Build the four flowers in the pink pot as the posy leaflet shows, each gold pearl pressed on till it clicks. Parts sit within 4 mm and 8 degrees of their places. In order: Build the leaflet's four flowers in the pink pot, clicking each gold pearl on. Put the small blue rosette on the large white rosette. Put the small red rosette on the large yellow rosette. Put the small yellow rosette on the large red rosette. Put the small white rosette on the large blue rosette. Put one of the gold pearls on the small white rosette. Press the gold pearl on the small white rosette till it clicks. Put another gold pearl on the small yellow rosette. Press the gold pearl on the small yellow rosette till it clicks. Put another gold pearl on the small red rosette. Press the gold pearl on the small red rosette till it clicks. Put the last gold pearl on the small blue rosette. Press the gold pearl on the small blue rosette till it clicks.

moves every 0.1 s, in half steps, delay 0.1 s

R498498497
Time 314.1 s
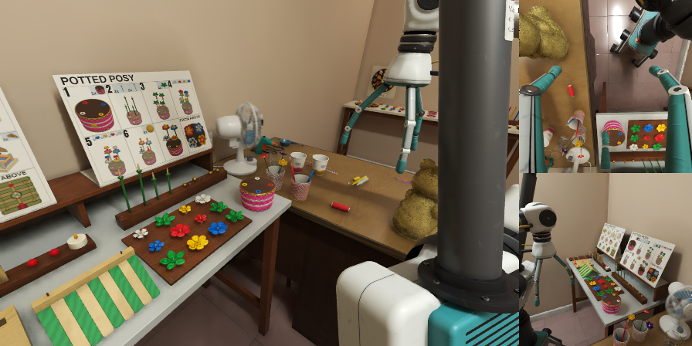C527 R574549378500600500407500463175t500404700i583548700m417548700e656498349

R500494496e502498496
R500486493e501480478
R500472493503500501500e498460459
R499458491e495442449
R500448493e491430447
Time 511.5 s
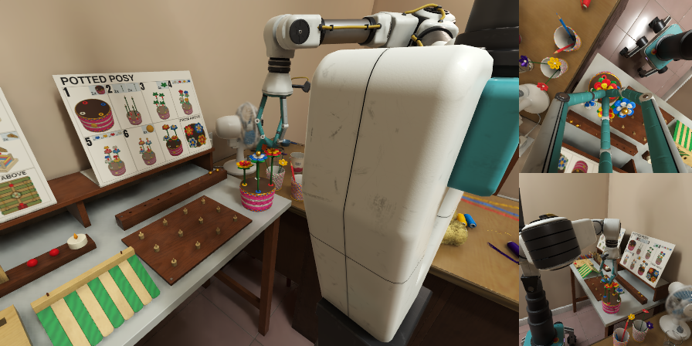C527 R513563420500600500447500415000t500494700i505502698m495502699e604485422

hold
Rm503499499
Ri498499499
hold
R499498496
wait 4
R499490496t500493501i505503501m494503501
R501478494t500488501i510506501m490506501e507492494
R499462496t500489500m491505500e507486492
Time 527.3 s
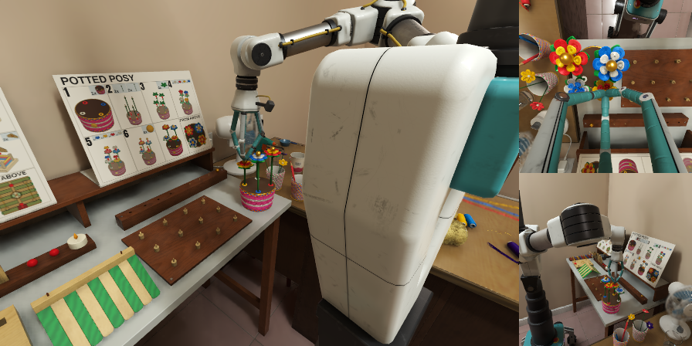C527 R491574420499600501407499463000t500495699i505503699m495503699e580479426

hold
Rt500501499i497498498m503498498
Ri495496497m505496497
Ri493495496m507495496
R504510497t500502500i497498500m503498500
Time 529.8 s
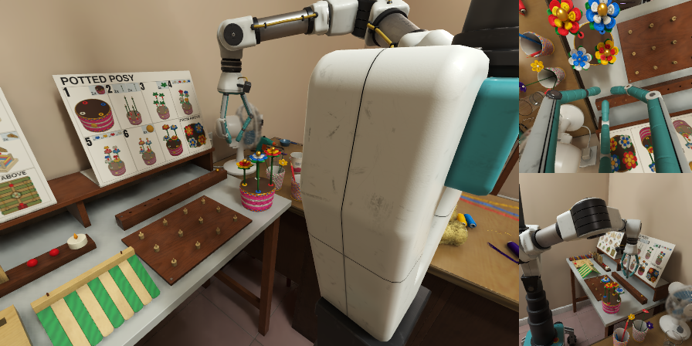C527 R478566438500600499400500493022t500482699i515509700m485508699e567476425

hold
hold
hold
R482504520500508500500
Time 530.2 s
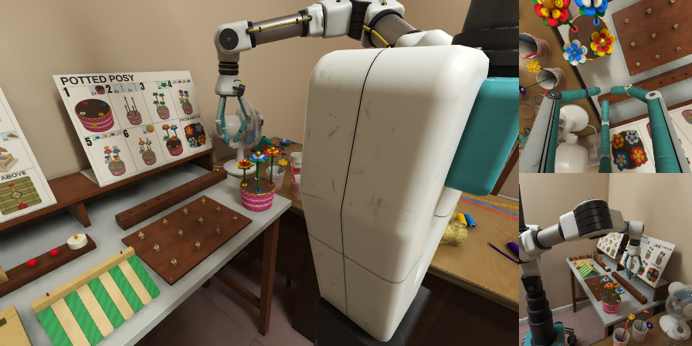C527 R477567440499600500400499497022t500482699i515509700m485508699e567476425

R464514544500518500500
R453530557500530500500
R455542557500536500500e437526503
R461548549500542500500
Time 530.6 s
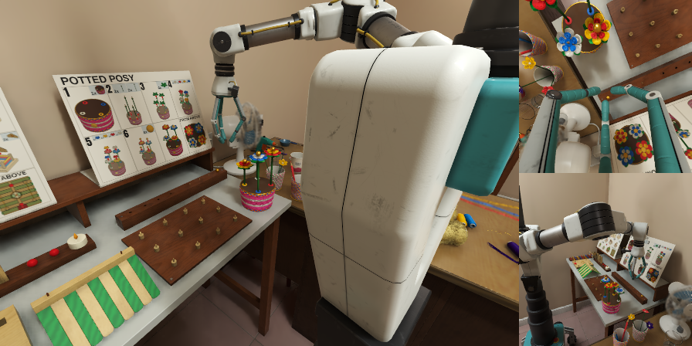C527 R471571447500600500400500509022t500482699i515509700m485508699e558480426

R468548542502542500500
R471552535502542500500
R474558534502542502500
R474572532502542502500
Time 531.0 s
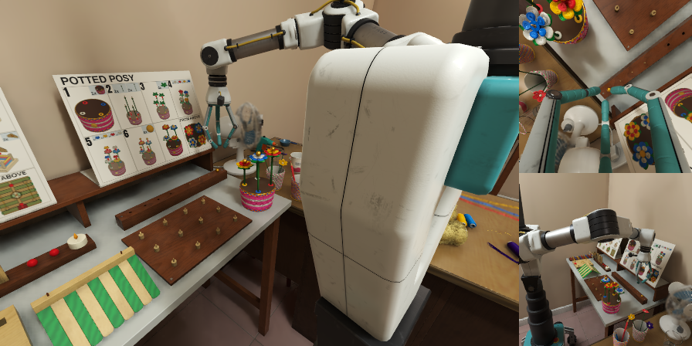C527 R466580455501600500406501533022t500482699i515509700m485508699e549485426

R478584529502540502500e453548502
R482586520500530502500
R488576513500518502500
R496550503
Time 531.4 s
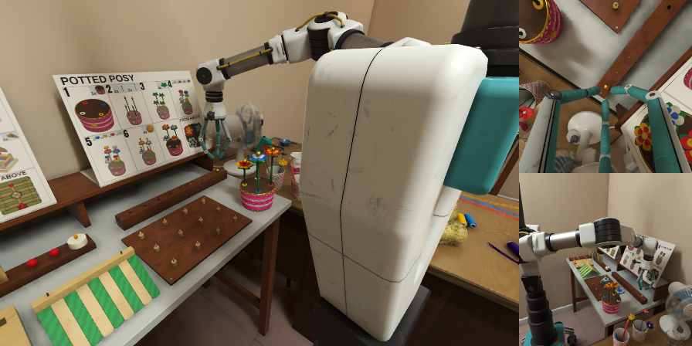C527 R462594460500600500415500553022t500482699i515509700m485508699e542493426

R498524500502504500500
R500504498
hold
hold
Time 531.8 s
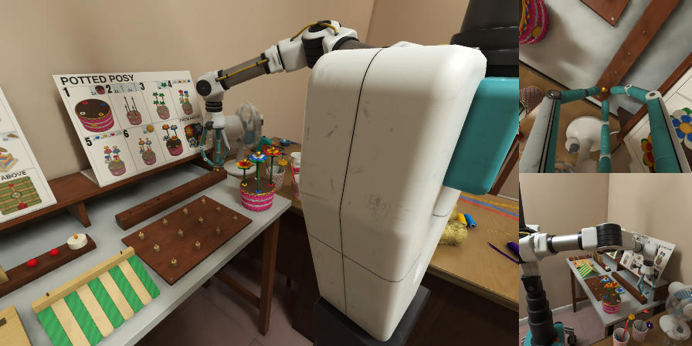C527 R461599461500600500417500555022t500482699i515509700m485508699e541494426

R503514495
R503530495
R503538495
R502532498
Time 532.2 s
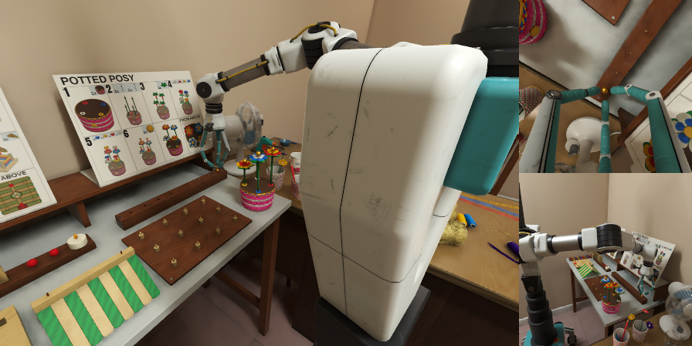C527 R462602461500600500417500555022t500482699i515509700m485508699e541497427

hold
R501506496
hold
hold
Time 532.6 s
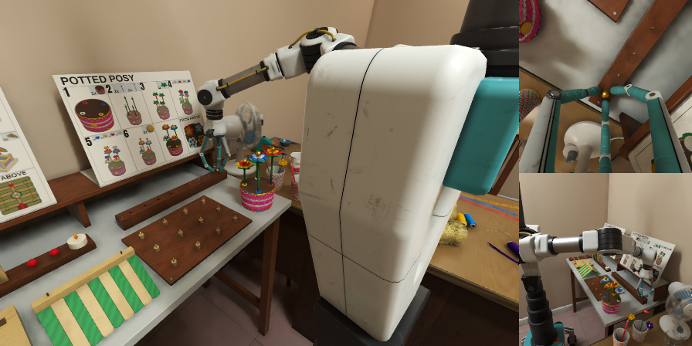C527 R462606461500600500417500555022t500482699i515509700m485508699e541498427

Rt500504500i496497500m504498501
hold
Ri496497500m504498501
Ri495497500m505497500
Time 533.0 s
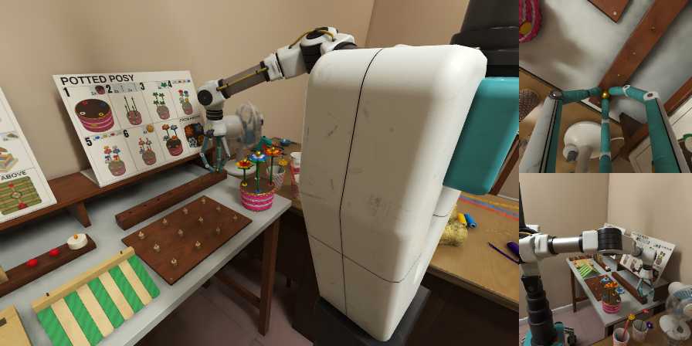C527 R462606461500600500417500555014t500486699i512506700m488507700e541498427

Rt500501500i496498500
Ri494498499m507497498
Rt500502500i493497498m508496497
Rt500503500i491497498m509497497
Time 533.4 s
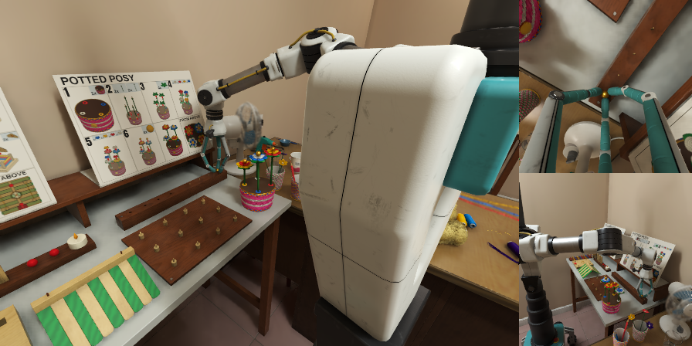C527 R462606461500600500417500555012t500486700i511505700m490505700e541498427

Rt500504500i490497497m510497497
Rt500505499i490498497
Rt500506498m510498497
hold
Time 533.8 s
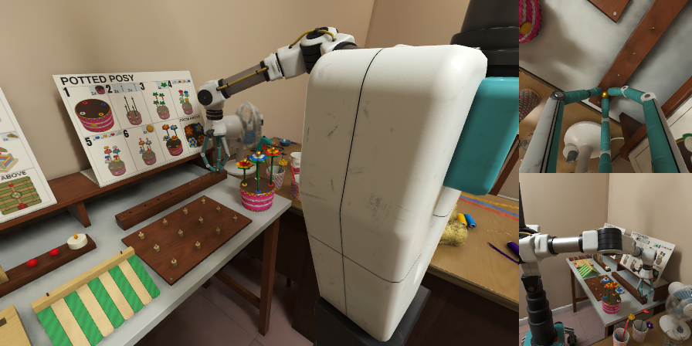C527 R462606461500600500417500555011t500487700i510506701m490506700e541498427

hold
R500484498
R501468496500498500500e502484498
R507440492500492500500e516470497
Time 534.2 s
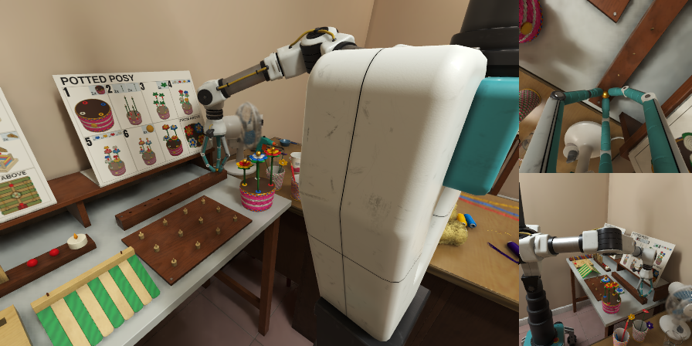C527 R462604461500600500416500555011t500488700i510507701m490507700e541497427

R517420484500482500500e529458500
R532408475500472500500e549450502
R544408466500464500500
R551418461500458500500
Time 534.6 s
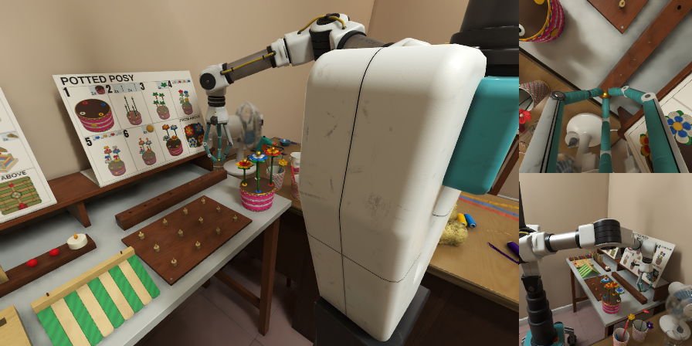C527 R466590457500600500409500542011t500488700i510507701m490507700e549488427

R553432458500454500500
R554442458500454498500
R558448455500454498500e569476500
R567450449500454498500e577478498
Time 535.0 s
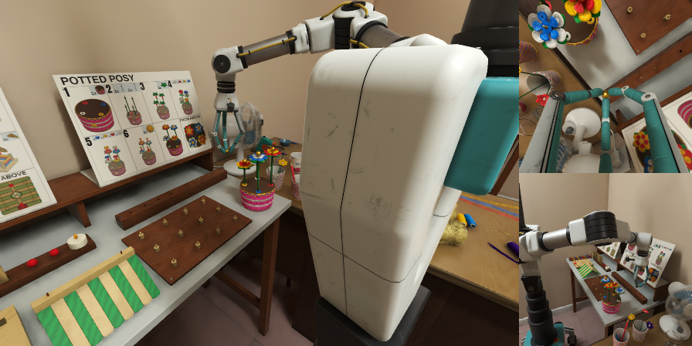C527 R476579451500600501401499516011t500488700i510507701m490507700e562482427

R576450441500456500500e589480496
R588452432500464498500e600482491
R595456427498474498500e606488488
R590470432498484498500e600496487
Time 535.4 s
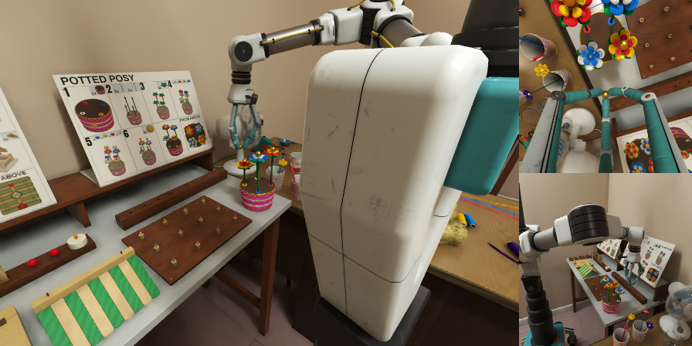C527 R490571440499600501400499493011t500488700i510507701m490507700e580478426

R576484441
R547494461
hold
hold
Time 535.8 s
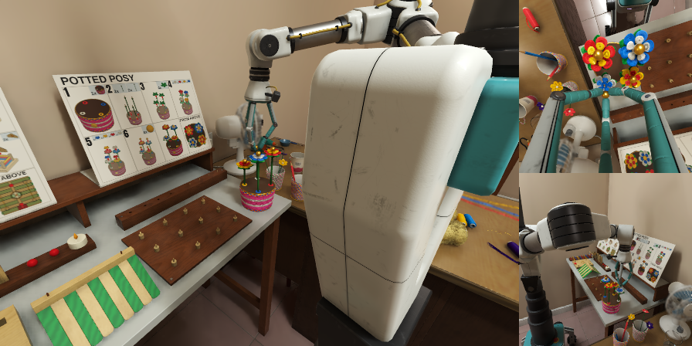C527 R500570433499600500401499490011t500488700i510507701m490507700e590479424

hold
hold
R503510495
R507524494
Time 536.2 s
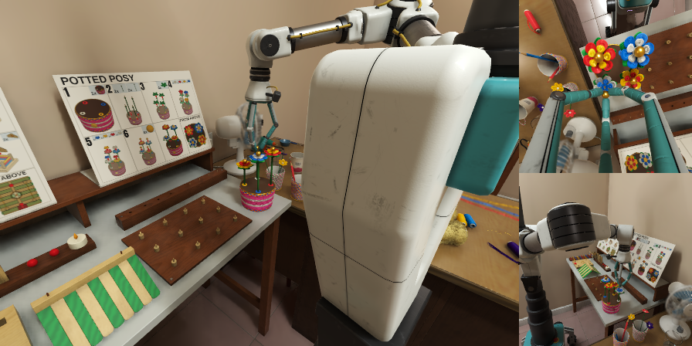C527 R500570433500600500400500490011t500488700i510507701m490507700e590479424

R507528494
R503524495
R501518496
R499514496
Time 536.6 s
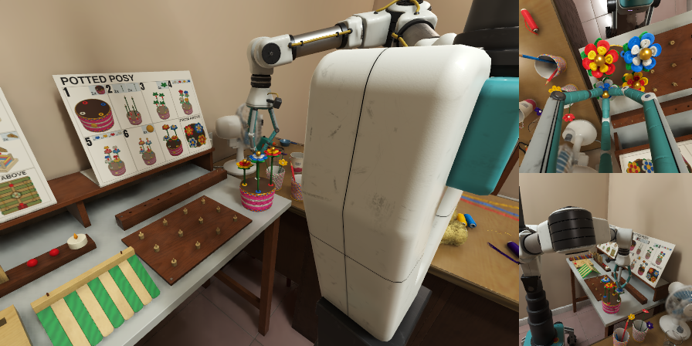C527 R501574432500600500400500490011t500488700i510507701m490507700e590481425

R501508496
hold
hold
hold
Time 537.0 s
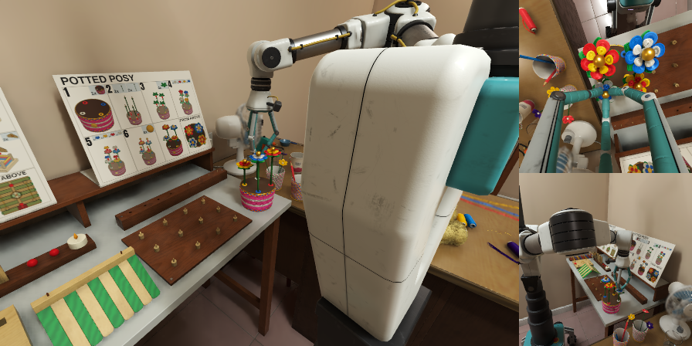C527 R501576432500600500400500490011t500488700i510507701m490507700e590482425

Rt500496499i505503500m495503500
Rt500497499i504502500m496502500
Rt500497499i504502499m497502499
Rt500495500i503501499m497501499
Rt500497501
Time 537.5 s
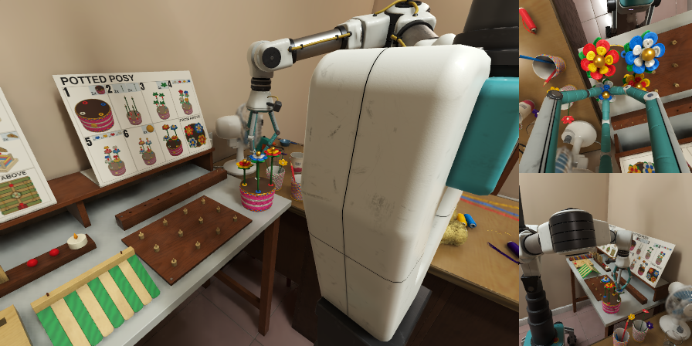C527 R501576432500600500400500490019t500485698i514509700m487509700e590482425

Ri501500500
hold
Rt500501500
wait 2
R500488498
R500478498
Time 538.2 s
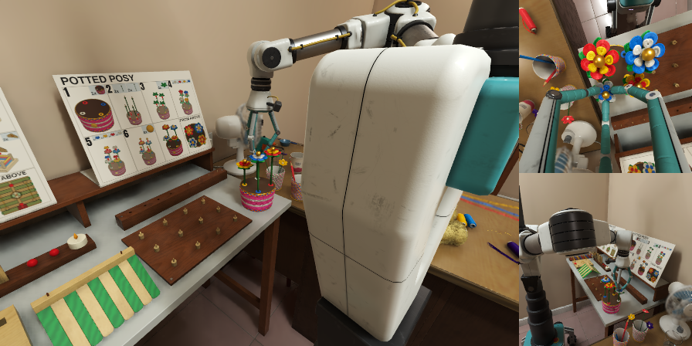C527 R501576432500600500400500490023t500482699i515509700m485509699e590482425

hold
R499488496
R499494496
hold
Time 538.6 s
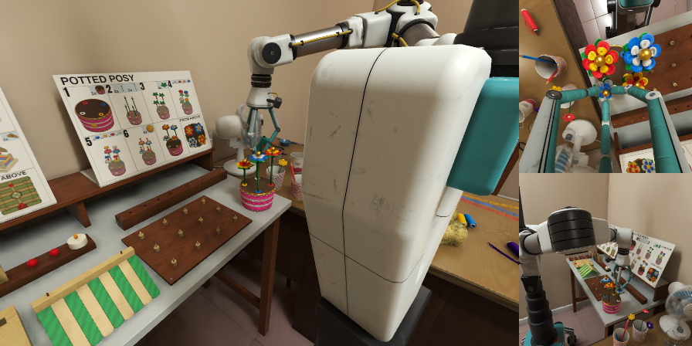C527 R501574432500600500400500490023t500482699i515509700m485509699e591481425

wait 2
Rt500510500i489493498m511494499
hold
Rt500511499i489494498m511493498
Rt500506499m505497499
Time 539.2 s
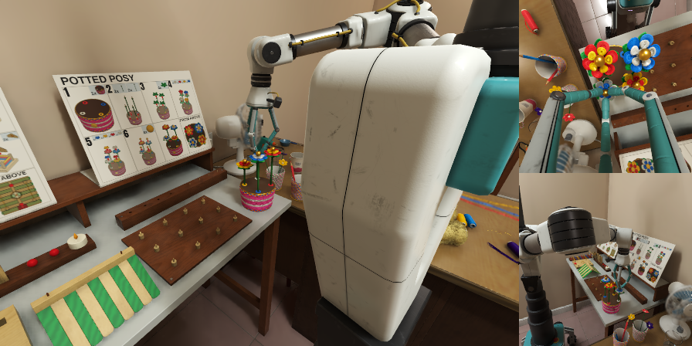C527 R501573432500600500400500490005t500490700i507504699m492505699e591481425

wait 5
R500500498
R500502498
R501504496
R503506493
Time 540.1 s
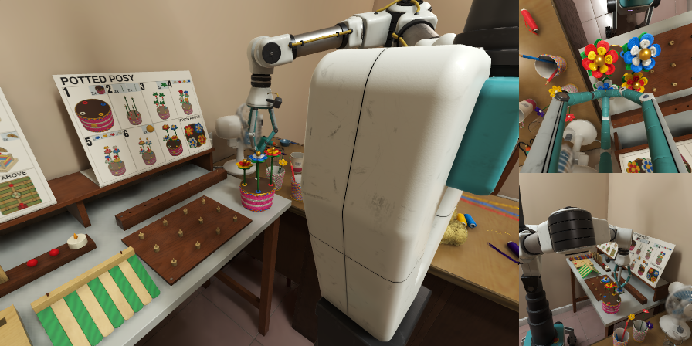C527 R501574432500600500400500490000t500494699i505503698m495504699e591481425

R503510493i496498499
R503514495i494496498m504497498
R504518497i492495498m506496498e508524507
R504518497i490495497m508495497e508530509
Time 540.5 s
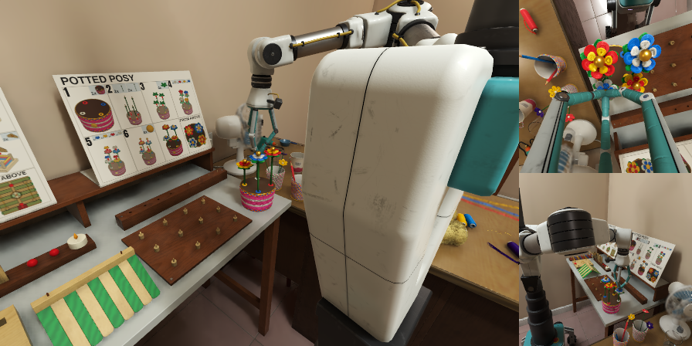C527 R501574432499600500401499490000t500494699i505502698m494503698e591482425

Rt500505499i488495497m511494498
Rt500508497i488495496
Rt500511497i486495496m512495498
hold
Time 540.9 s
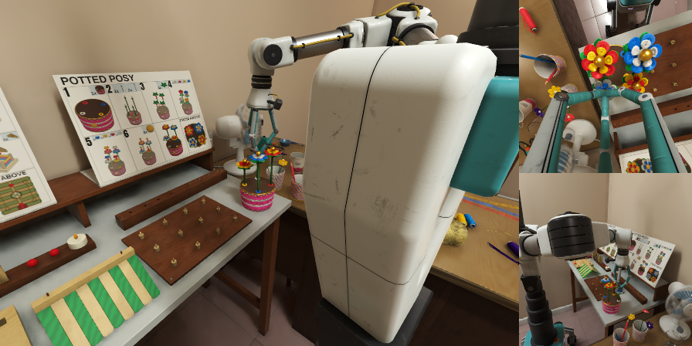C527 R501574432499600501401499490000t500493700i505502699m495502699e592484426

hold
hold
hold
R503508495t500501499i499499499m501499499
